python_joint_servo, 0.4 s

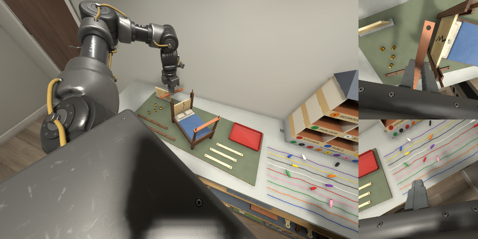R joints 117 55 -126 138 -58 -33 -21, 487 -320 1096, 57 6 -82, 9 -100 -1, 0. L joints 111 63 -126 98 -71 7 -69, 471 506 1026, 0 0 -100, -22 -98 0, 15. Torso joints 844. Base. Head 46 53. Camera 100 55 1532, 42 43 -80, 72 -69 0
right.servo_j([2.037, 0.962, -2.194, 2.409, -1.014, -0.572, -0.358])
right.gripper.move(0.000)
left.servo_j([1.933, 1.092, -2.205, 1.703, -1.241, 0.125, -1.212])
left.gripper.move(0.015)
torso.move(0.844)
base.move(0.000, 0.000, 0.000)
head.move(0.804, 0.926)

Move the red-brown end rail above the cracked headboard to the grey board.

right.servo_j([2.041, 0.959, -2.194, 2.411, -1.018, -0.569, -0.352])
left.servo_j([1.660, 1.124, -2.180, 1.573, -1.039, 0.037, -1.344])
left.gripper.move(0.000)
torso.move(0.843)
